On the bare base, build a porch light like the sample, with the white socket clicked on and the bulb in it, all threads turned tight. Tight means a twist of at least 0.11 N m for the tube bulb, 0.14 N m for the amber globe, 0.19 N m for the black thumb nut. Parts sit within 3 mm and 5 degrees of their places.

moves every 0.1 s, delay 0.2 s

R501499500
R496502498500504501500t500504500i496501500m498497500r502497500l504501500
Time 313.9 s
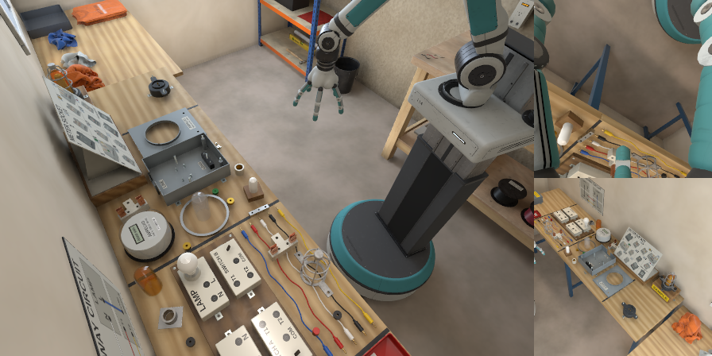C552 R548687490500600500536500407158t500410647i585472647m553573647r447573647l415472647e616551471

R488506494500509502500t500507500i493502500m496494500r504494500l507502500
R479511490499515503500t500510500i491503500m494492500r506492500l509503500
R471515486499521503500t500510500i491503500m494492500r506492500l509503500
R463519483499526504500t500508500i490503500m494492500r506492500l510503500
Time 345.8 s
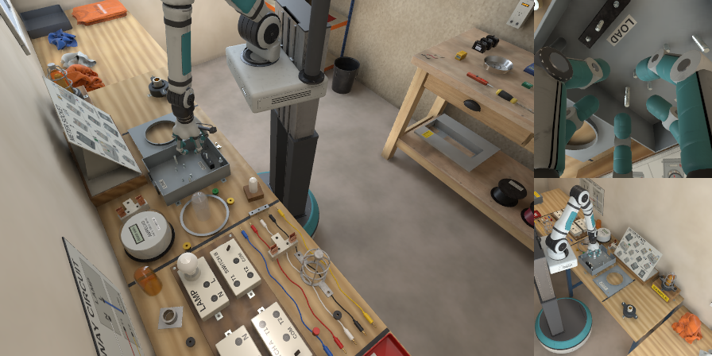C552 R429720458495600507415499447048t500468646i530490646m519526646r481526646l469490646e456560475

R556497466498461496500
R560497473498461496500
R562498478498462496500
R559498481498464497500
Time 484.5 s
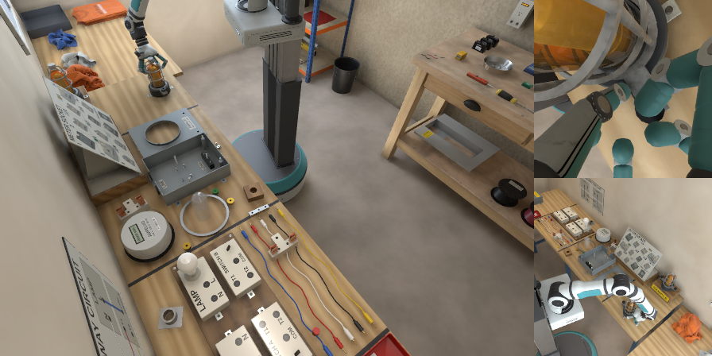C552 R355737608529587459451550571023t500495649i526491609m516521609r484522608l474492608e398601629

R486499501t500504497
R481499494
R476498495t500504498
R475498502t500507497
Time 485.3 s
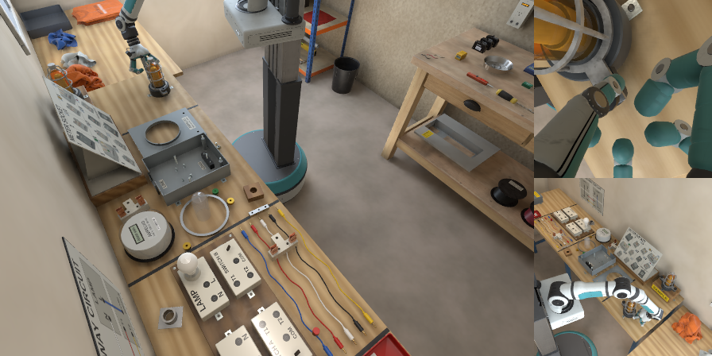C552 R343737610529586459451550571026t500491651i526491609m516521609r484522608l474492608e396609629

R503499499t500501500
R510499501t500498501
R515498499
R518498496
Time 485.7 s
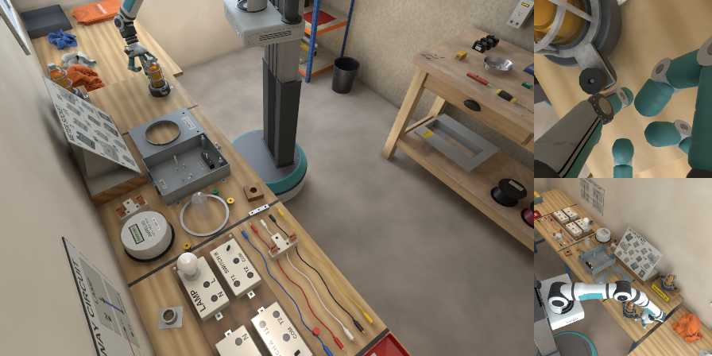C552 R341737613529586459451550571021t500502645i526491609m516521609r484522608l474492608e395611631

R517499496
R519500497t500495503
R518500494t500493505
R517500490t500492505
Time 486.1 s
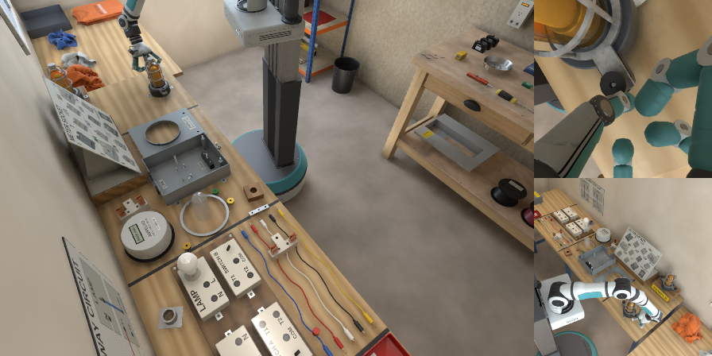C552 R347737613528587459451550571025t500508642i526491609m516521609r484522608l474492608e397606631

R516500486t500486509
R513500485t500482511
R509501490t500482511
R505500499t500493504
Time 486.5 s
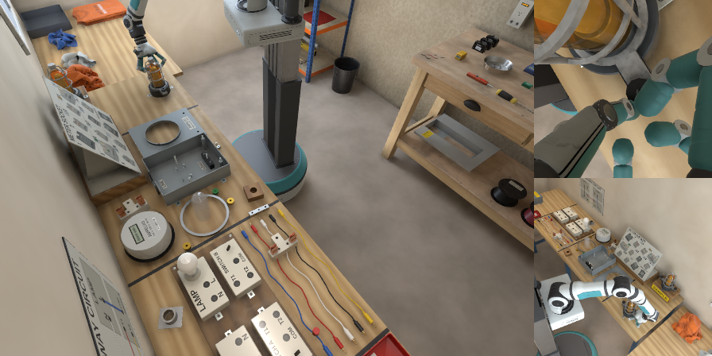C552 R353737611528587459451550571027t500511639i526491609m516521609r484522608l474492608e398602630

R498499501t500502499
R492498499t500505497
R487499501
R484500504t500502499
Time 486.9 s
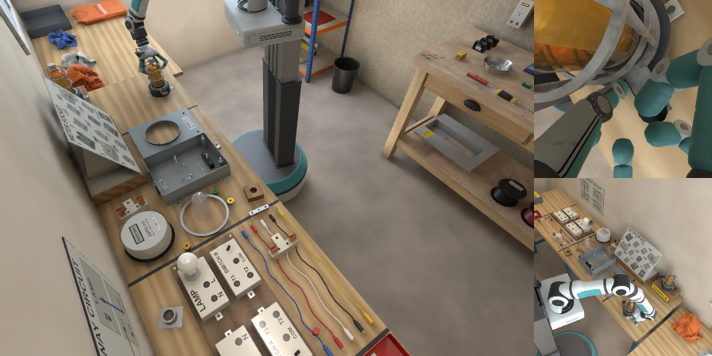C552 R354737608529586459451550571022t500497648i526491609m516521609r484522608l474492608e398602628

R484500504
R483499503
R484499506t500508496
R486499510t500509496
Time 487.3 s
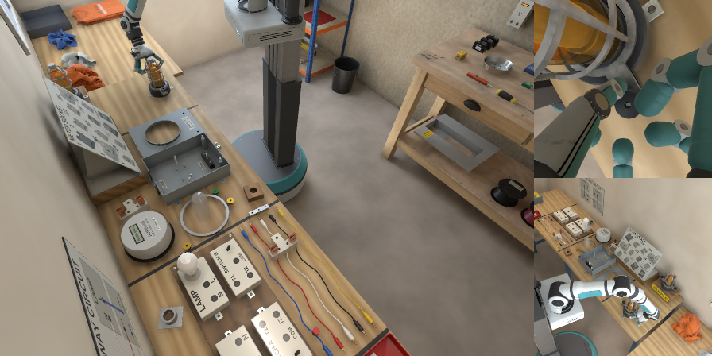C552 R349737608529586459451551571026t500491651i526491609m516521609r484522608l474492608e396605629

R489499514t500514493
R492498515t500516492
R494499509t500513493
R495499501t500501499
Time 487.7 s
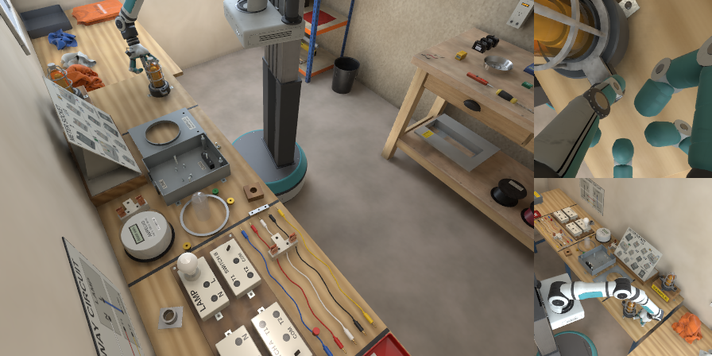C552 R342737612529586459451550571021t500498647i526491609m516521609r484522608l474492608e395610631

R502499499t500497502
R510499501t500495503
R516499499
R519499496
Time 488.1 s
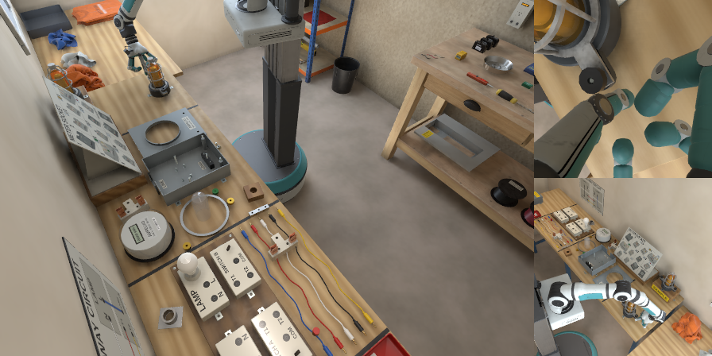C552 R341737613529586459451550571021t500502646i526491609m516521609r484522608l474492608e396610631

R518499496
R518499497
R518500494t500493504
R518500491t500492505
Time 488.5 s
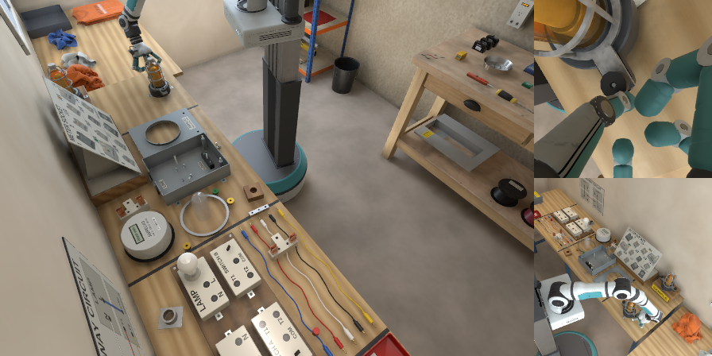C552 R347737613528587459451550571026t500509641i526491609m516521609r484522608l474492608e397605631

R516500487t500488508
R512500485t500485510
R509500490t500484510
R506500497t500485508
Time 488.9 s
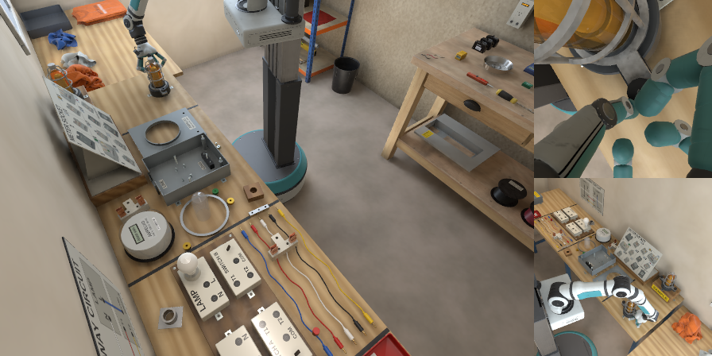C552 R354737610528587459451550571026t500510640i526491609m516521609r484522608l474492608e398601629

R499499500t500498501
R491499499t500504498
R486499501t500506497
R484500504
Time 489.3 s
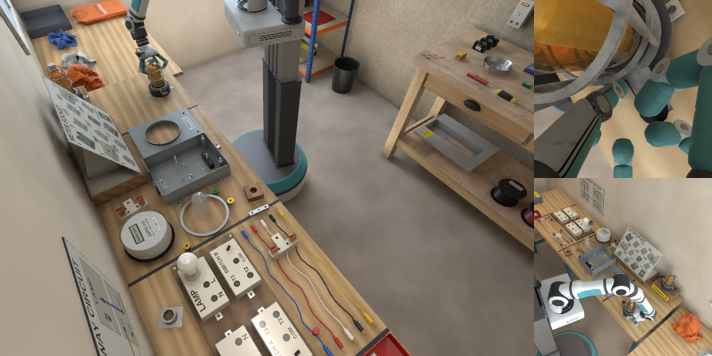C552 R355737608529586459451550571024t500494650i526491609m516521609r484522608l474492608e398601629

R484499504
R483498503
R484499506t500508496
R484498510
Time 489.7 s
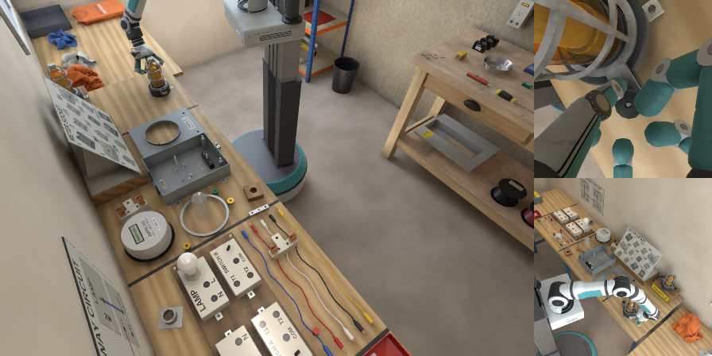C552 R349737608529586459451551571026t500491651i526491609m516521609r484522608l474492608e396606629

R485498513t500515493
R490499515t500517492
R493499511t500518491
R496499503t500505497
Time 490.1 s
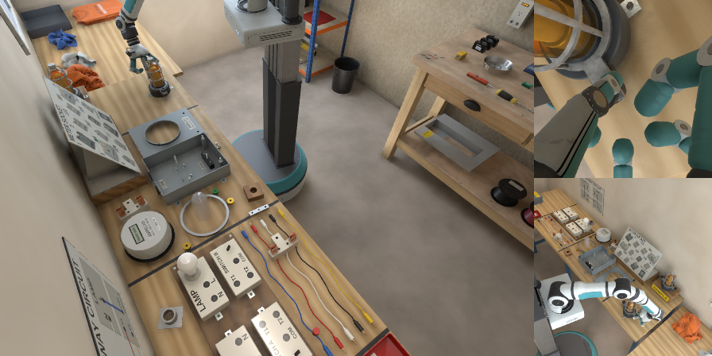C552 R343737610529586459451551571028t500487652i526491609m516521609r484522608l474492608e395610630

R501499502t500499501
R506499505t500496502
R506498505t500497502
hold
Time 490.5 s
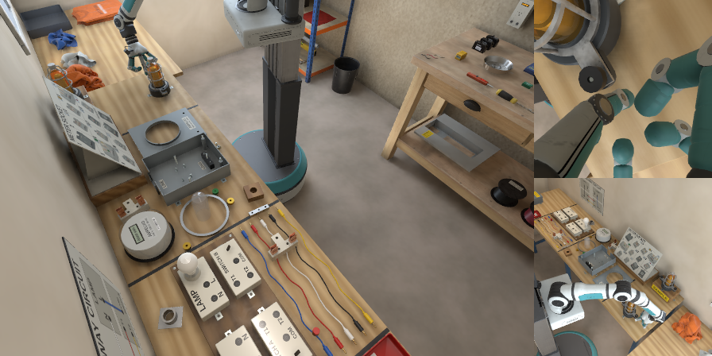C552 R341737614529586459451550571022t500503645i526491609m516521609r484522608l474492608e395612631

hold
hold
hold
R499499494
R498499488
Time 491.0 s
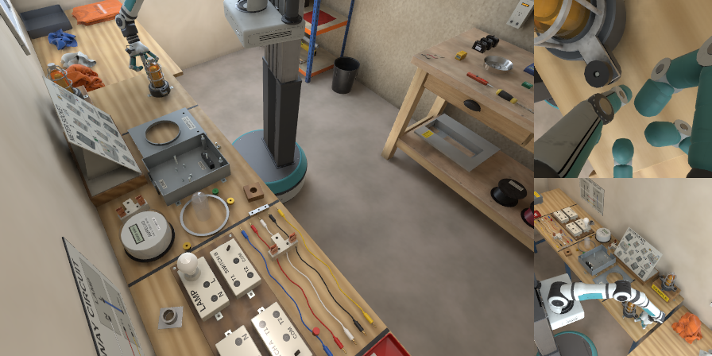C552 R342737615529586459451550571020t500500647i526491609m516521609r484522608l474492608e396610632

R500499486
R504499489
R506499494
R507499499
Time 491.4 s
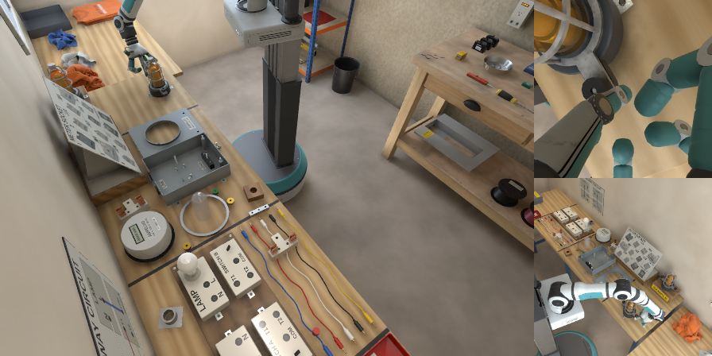C552 R342737610529586459451550571020t500500647i526491609m516521609r484522608l474492608e395610629

R508499503
R509499506
R510499508
R511499510
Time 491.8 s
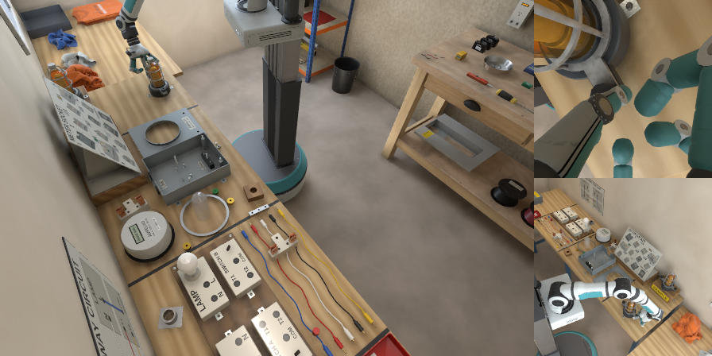C552 R343737610528587459451550571020t500500647i526491609m516521609r484522608l474492608e396609629

R511499514
R511499517
R512499515
R512500510t500501499
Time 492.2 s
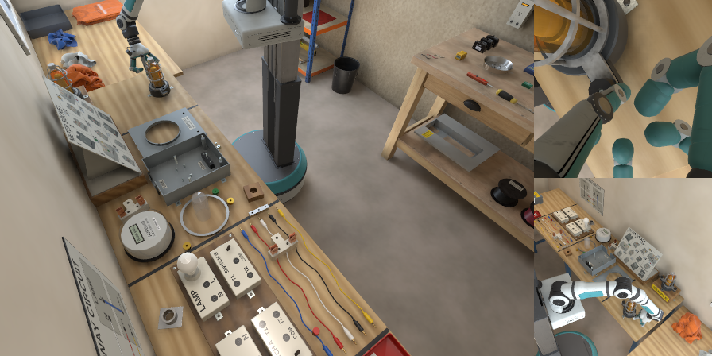C552 R343737612527587458451549572020t500500647i526491609m516521609r484522608l474492608e396607631

hold
hold
Rt500499500
hold
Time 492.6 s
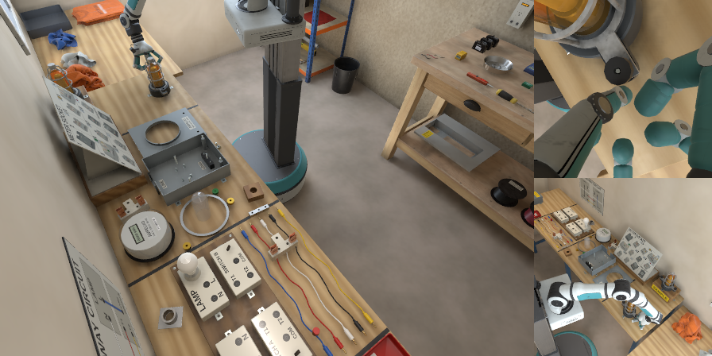C552 R346737616528586459451550571020t500501646i526491609m516521609r484522608l474492608e397607632

R501499499
R501499498
hold
Rt500501500
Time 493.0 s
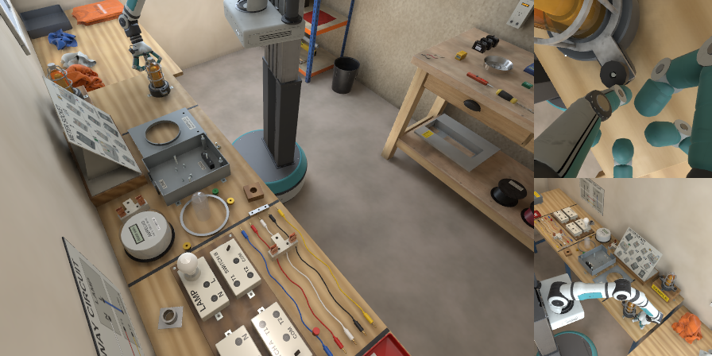C552 R346737615529586459451550571020t500500646i526491609m516521609r484522608l474492608e396607632

hold
Rt500500501
R500499501t500499501
R497499504
R495499505
R494499504
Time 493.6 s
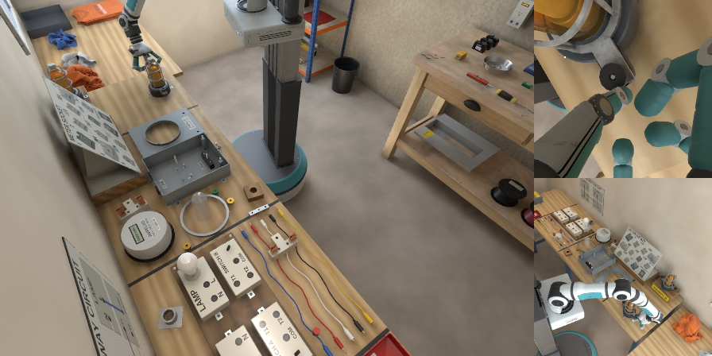C552 R346737615529586459451550571020t500501646i526491609m516521609r484522608l474492608e396608632

R494499501
R493499496
R494499491
R496499487
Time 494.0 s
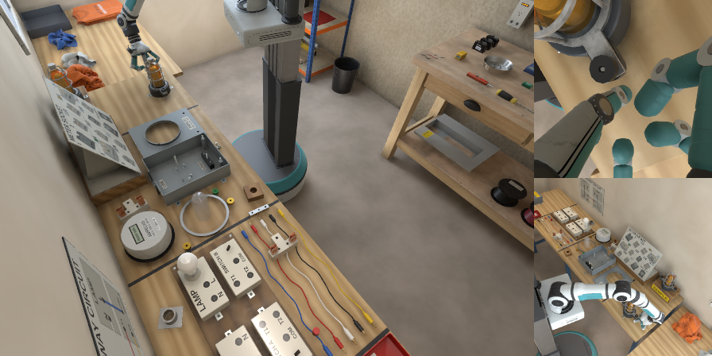C552 R342737616529586459451550571020t500500647i526491609m516521609r484522608l474492608e396611632

R500499486
R503499488
R505499491
R506499495
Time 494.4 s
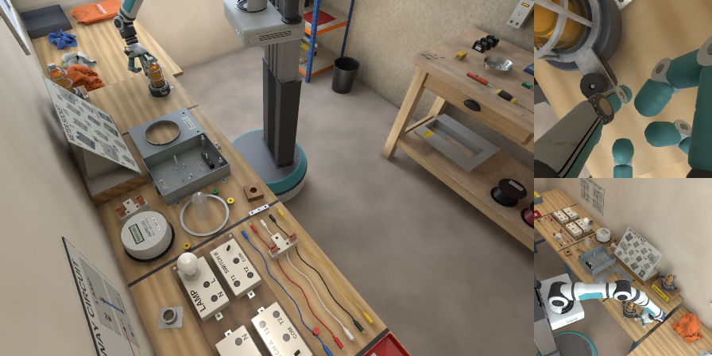C552 R341737611529586459451550571020t500500647i526491609m516521609r484522608l474492608e395611630

R507499499
R509499504
R510499507
R510499508
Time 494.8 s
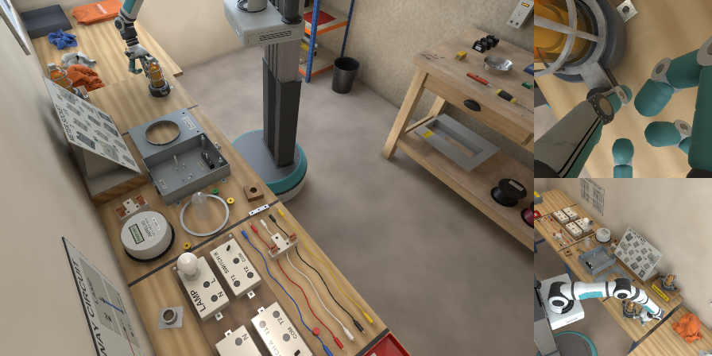C552 R343737609529586459451550571020t500500647i526491609m516521609r484522608l474492608e396609629

R511500510t500498501
R511500514
R511499516
R512499514
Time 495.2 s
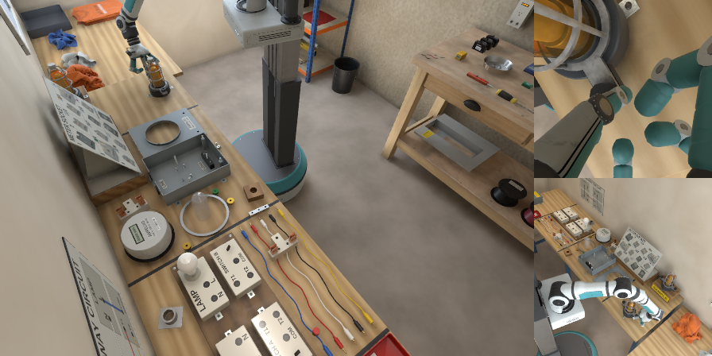C552 R343737610527587458451550572021t500499647i526491609m516521609r484522608l474492608e396607630

hold
Rt500506497
Rt500507496
R514499512t500508495
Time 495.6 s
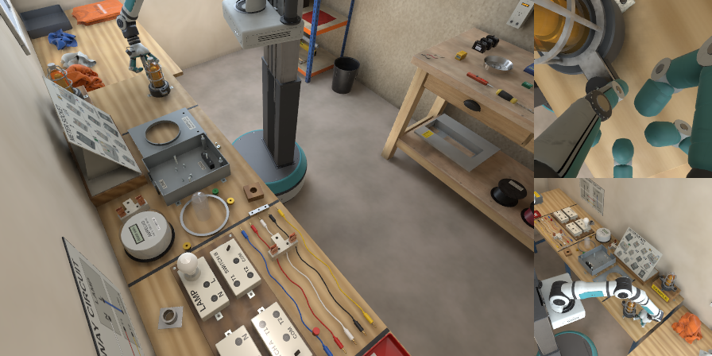C552 R342737611526587458451549572024t500494649i526491609m516521609r484522608l474492608e396607631

R514499515t500509495
R515499517
R515498518t500513493
R516498517t500515492
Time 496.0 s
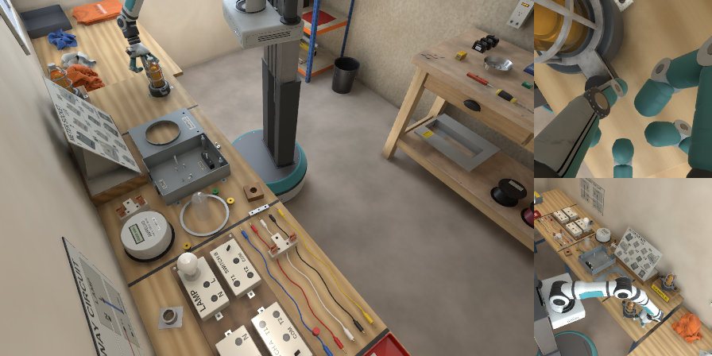C552 R342737612525587458452549573025t500492650i526491609m516521609r484522608l474492608e396607632

R516498516t500516491
Rt500517491
Rt500515491
Rt500516491
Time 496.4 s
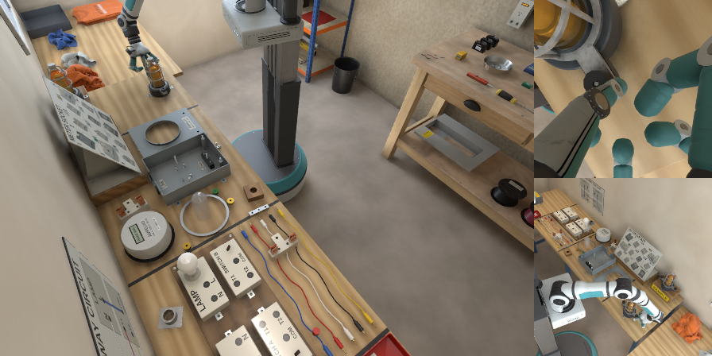C552 R342737613525587458452549573024t500493650i526491609m516521609r484522608l474492608e397606632

Rt500517490
R513499512t500518489
R509499507t500519488
R504499501t500519488
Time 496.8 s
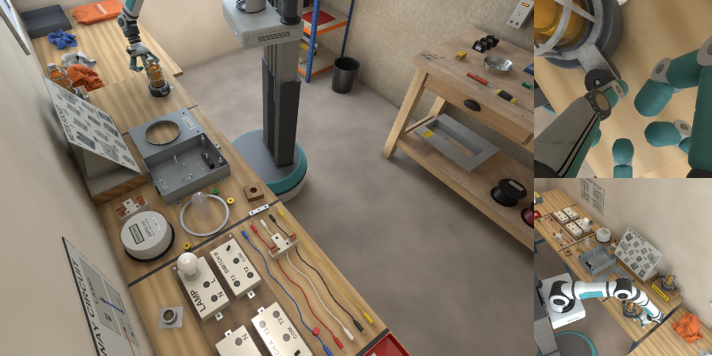C552 R342737613525587458452549573023t500495649i526491609m516521609r484522608l474492608e397607632

R498499494t500519488
R488498488t500499501
R488501491t500490507
R491501496500496502500t500488508
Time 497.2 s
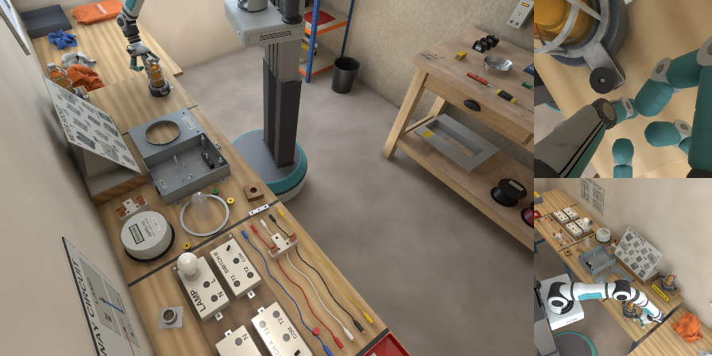C552 R343737613528586458452550572028t500513638i526491609m516521609r484522608l474492608e396609631

R492498489500487508500
R491496479501478514500
R489495470501471518500
R488496466502467519500
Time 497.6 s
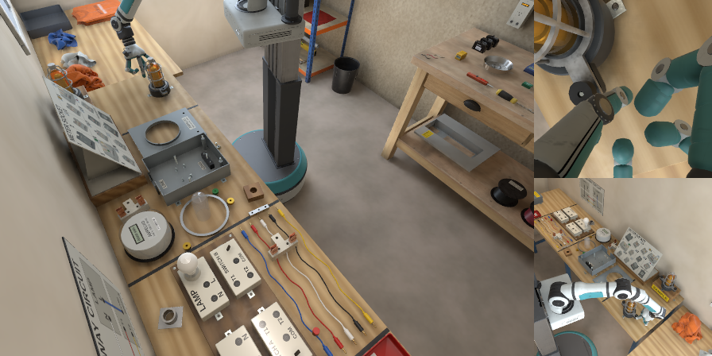C552 R337737608527589462439546564020t500501646i526491609m516521609r484522608l474492608e395612628

R489497465503465518500
R492496464503464517500
R498495464504463516500
R504494464505463514500
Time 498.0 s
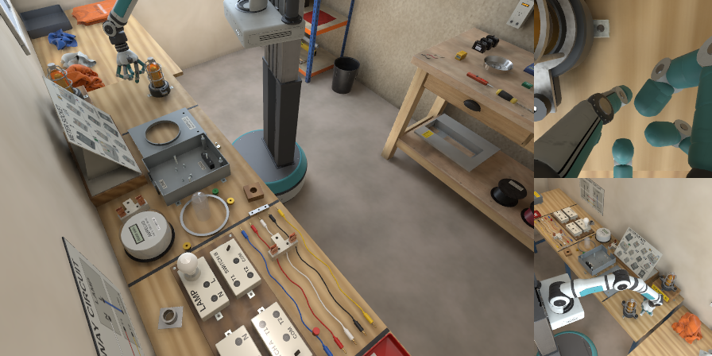C552 R332736591516596478404520519020t500501646i526491609m516521609r484522608l474492608e396606613

R512495465507463512500
R517495467508463511500
R522494470508462510500
R526494474509462508500
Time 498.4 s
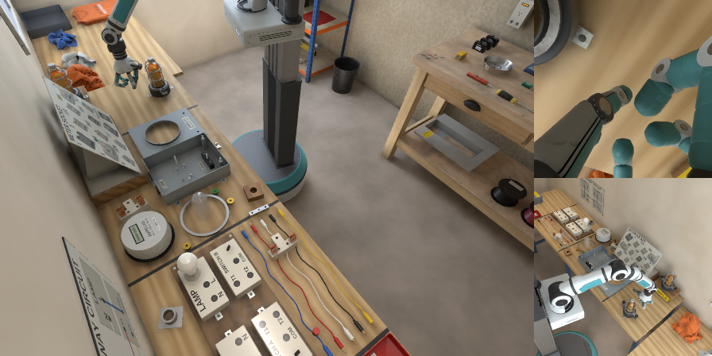C552 R335734577505600494406503465020t500500646i526491609m516521609r484522608l474492608e401599599

R530494477511463506500
R532495481512463505500
R534495486512463504500
R536496493513463502500
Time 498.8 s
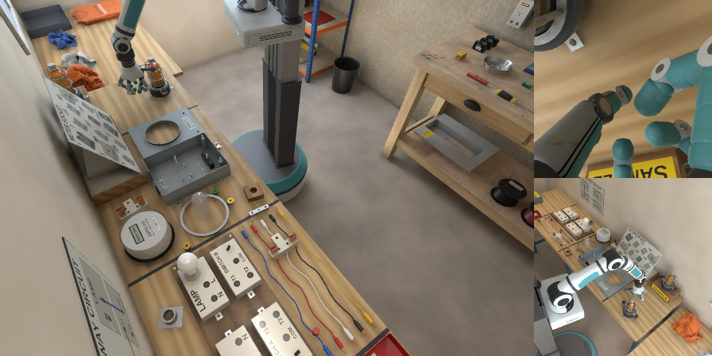C552 R345732567495600507434503425020t500500646i526491609m516521609r484522608l474492608e407592590

R537496501515463500500
R537497507516464499500
R536498511517464498500
R534501513518465496500
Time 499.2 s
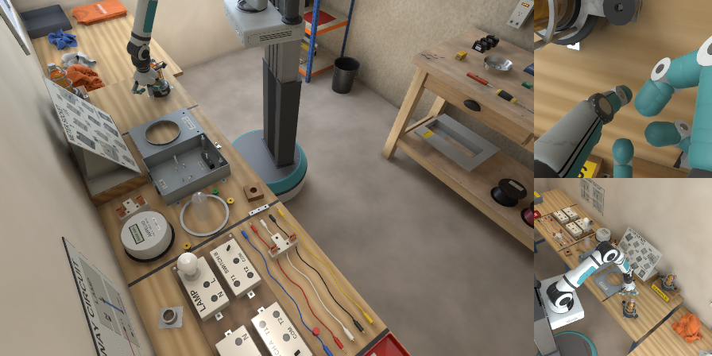C552 R362731566483596524491523403020t500500646i526491609m516521609r484522608l474492608e417584580

R531505513518468495500
R526510512516472495500
R517513508513478496500
R508511504509485497500
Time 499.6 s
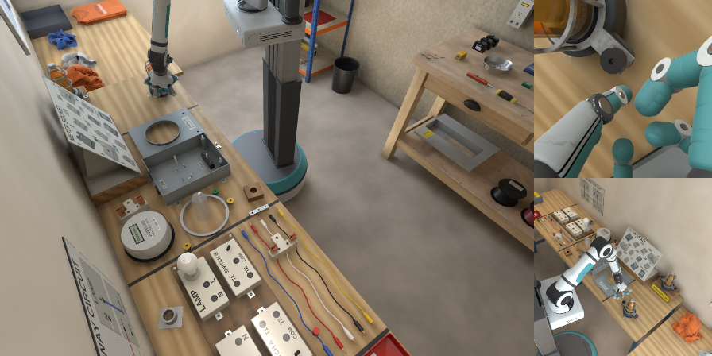C552 R375733571474589538537545419020t500500646i526491609m516521609r484522608l474492608e423584573

R504506502
hold
R501499502500500500500
hold
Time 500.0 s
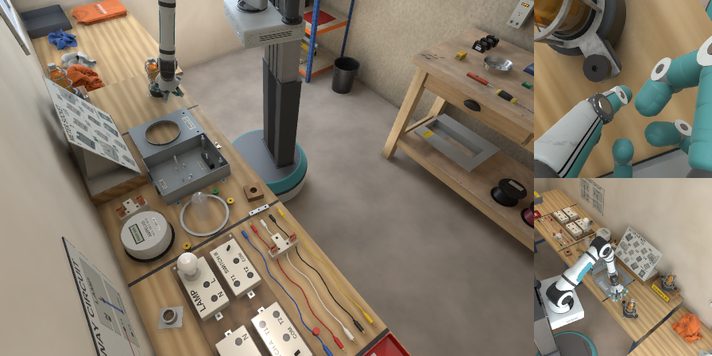C552 R377736572472587541549550429020t500500646i526491609m516521609r484522608l474492608e423587570

R497499504
R490500511
R485500515
R486500511
R486499505
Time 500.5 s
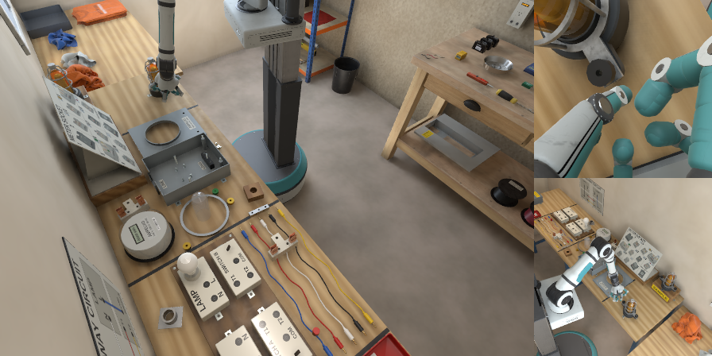C552 R374736575472587541549550429020t500501646i526491609m516521609r484522608l474492608e420587573

R482500504t500494504
R480500509t500491506
R483500515t500488508
R490500516t500485509
